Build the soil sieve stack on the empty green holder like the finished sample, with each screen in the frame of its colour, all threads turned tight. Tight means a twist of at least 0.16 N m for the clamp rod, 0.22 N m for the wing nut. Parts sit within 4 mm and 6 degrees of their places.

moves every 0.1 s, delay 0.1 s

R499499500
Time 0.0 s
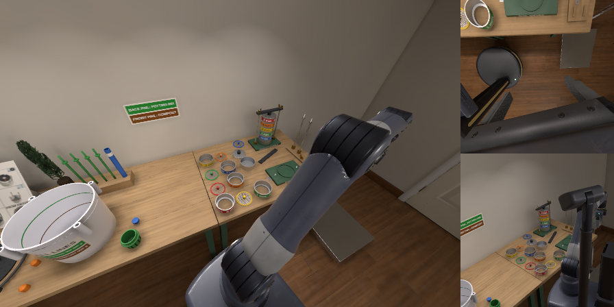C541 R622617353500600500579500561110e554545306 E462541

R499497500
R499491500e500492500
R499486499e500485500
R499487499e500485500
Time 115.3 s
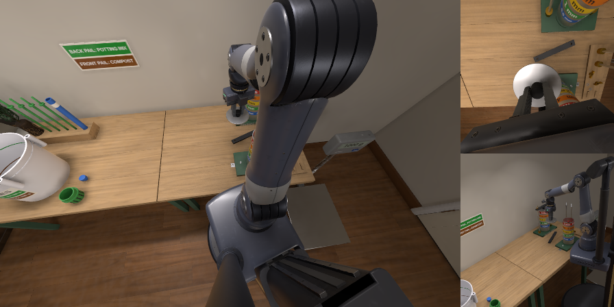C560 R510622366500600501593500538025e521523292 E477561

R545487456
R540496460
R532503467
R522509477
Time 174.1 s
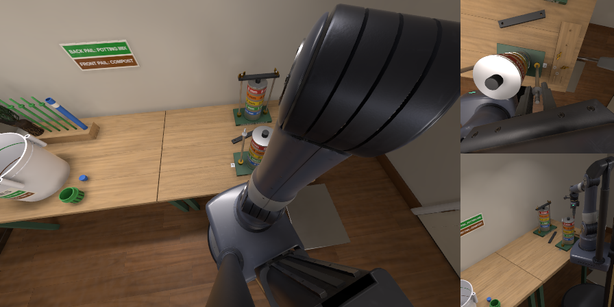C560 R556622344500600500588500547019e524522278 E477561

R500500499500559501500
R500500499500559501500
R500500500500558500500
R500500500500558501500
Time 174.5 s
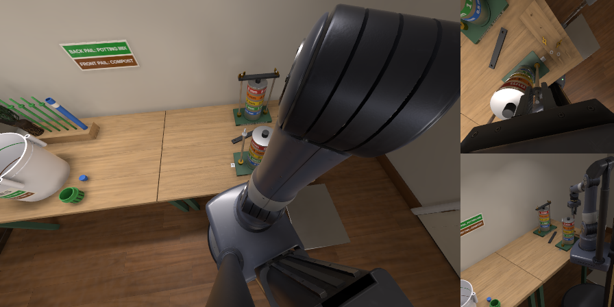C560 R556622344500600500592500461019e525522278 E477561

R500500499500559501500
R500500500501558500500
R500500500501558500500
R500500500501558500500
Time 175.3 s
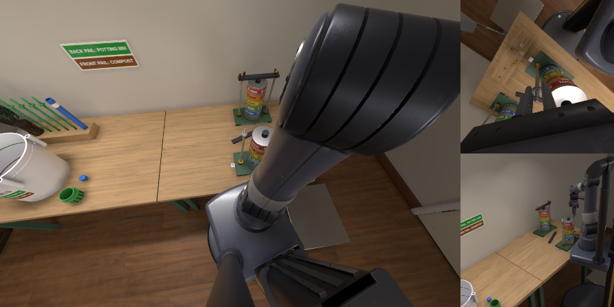C560 R556622344500600499443500418019e525522278 E477561

R500500500501558500500
R500500500501559500500
R500500500500555500500
R500500500500533500500
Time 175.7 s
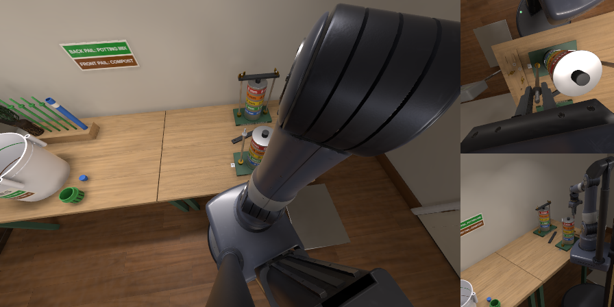C560 R556622344500600500400500493019e525522278 E477561

R500500500500511500500
hold
hold
R500500500500475500510
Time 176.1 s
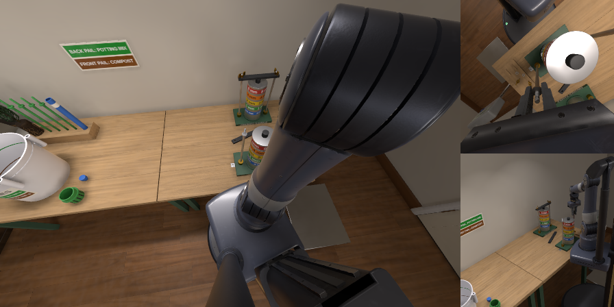C560 R556622345500600500403500523019e525522278 E477561

R500500500500450500500
R500500500500443500500
R500500500500442500500
R500500500500441500500
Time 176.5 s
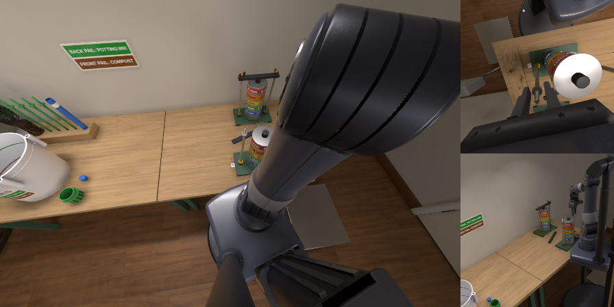C560 R556623345500600500406500465029e525522278 E477561

R500500500500441500500
R500500500500441500500
R500500500500442500500
R501500500500442500500
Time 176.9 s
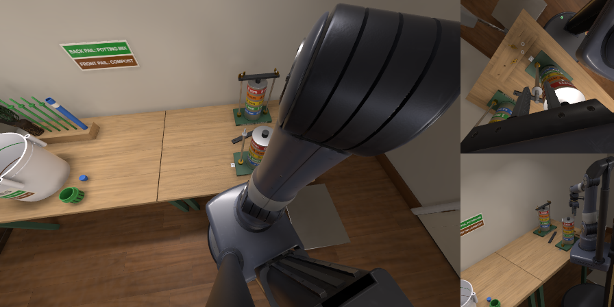C560 R556623345500600500468500405029e525522278 E477561

R501500500500441500500
R500500500500442500500
R500500500500441499500
R500500500500441499500
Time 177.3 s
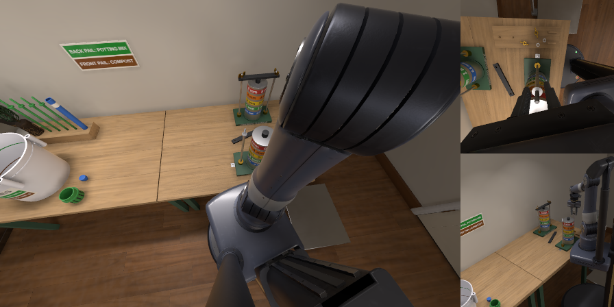C560 R556623345500600500554500416029e525522279 E477561

R500500500500442500500
R500500500500442500500
R500499500500442500500
R500499499499441500500
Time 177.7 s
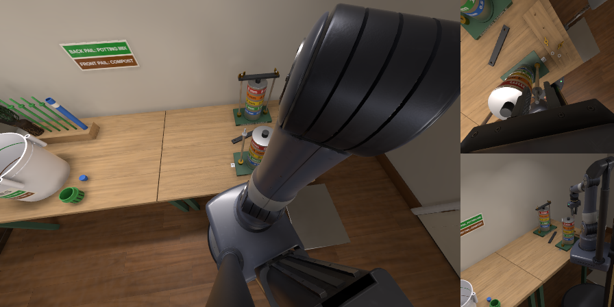C560 R556623345500600500599500488029e525522278 E477561

R500500500500441499500
R500500500500442500500
R500500500500442500500
R500500500500442500500
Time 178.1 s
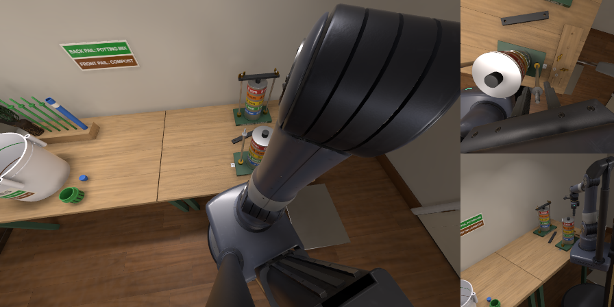C560 R556623344500600500571500570029e525522278 E477561

R500500500500441499500
R500500500500441499500
R500500500500449500480
R500500500500491500500
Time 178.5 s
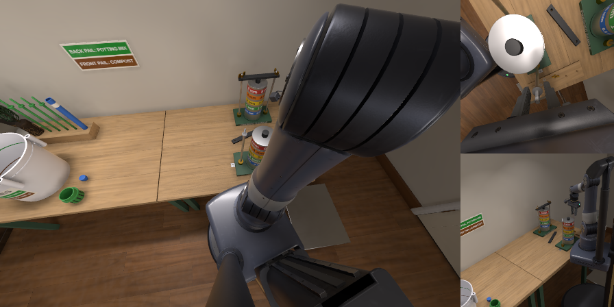C560 R556623344500600500491500600029e525522278 E477561

R501500500500535500500
R500500500500555500500
R500500500500558500500
R500500500500559500500
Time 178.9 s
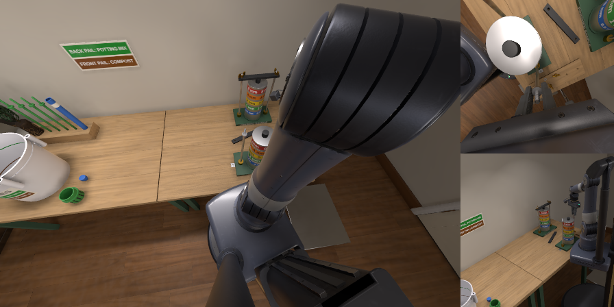C560 R556623345500600500519500598019e525522278 E477561

R500500499500559500500
R500500499501558500500
R500500499501558500500
R500500499500559501500
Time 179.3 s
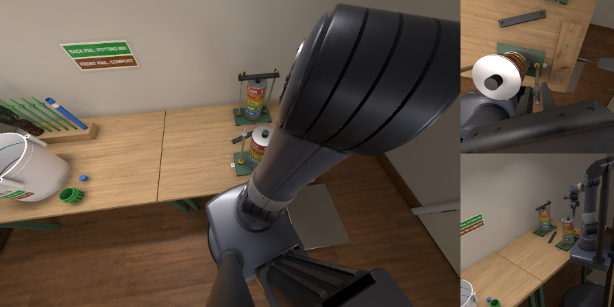C560 R556623344500600500588500547019e525522278 E477561

R500500499500559501500
R500500499500559501500
R500500499500559501500
R500500499500558501500
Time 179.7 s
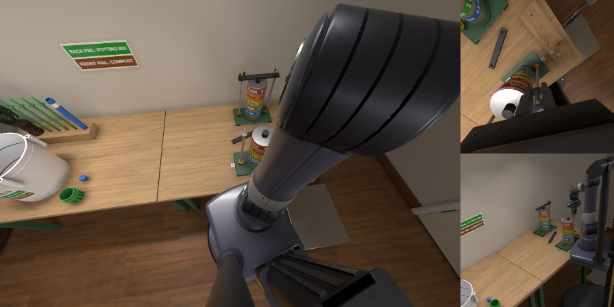C560 R556623344500600500592500461019e525522278 E477561

R500500499500559501500
R500500500500558500500
R500500500500558500500
R500500499501559500500
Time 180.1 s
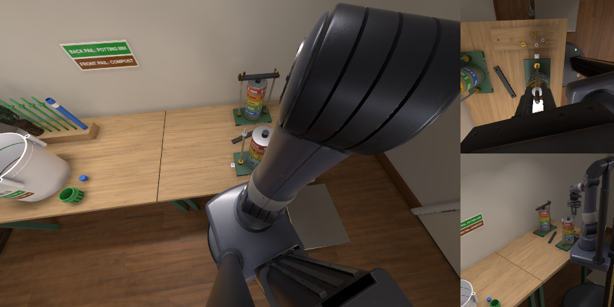C560 R556623345500600500528500404019e525522279 E477561

R500500500501559500500
R500500500501559500500
R500500500500559500500
R500500500501558500500
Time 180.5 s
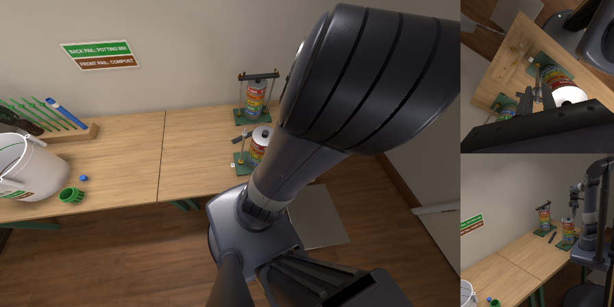C560 R556623344500600500442500418019e525522279 E477561

R500500500501558500500
R500500500500559500500
R500500500500554500500
R500500500500533500500
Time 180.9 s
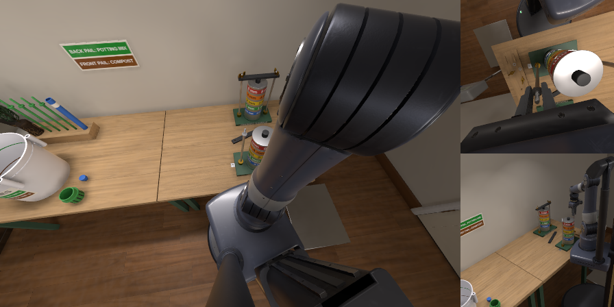C560 R556623344500600500400500494019e525522279 E477561

R500500500500511500500
hold
hold
R500500500500475500510
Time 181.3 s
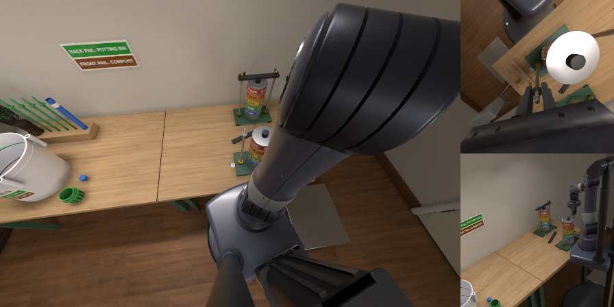C560 R556623344500600500403500523019e525522279 E477561

R500500500500450500500
R500500500500442500500
R500500500500442500500
R500500500500442500500
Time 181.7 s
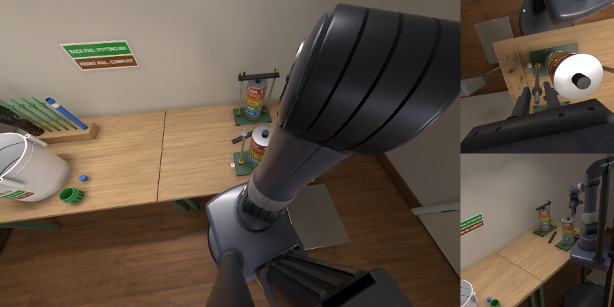C560 R556623344500600500406500465029e525522278 E477561

R500499500500442500500
R500499500500441500500
R500500500500441500500
R501500500500442500500
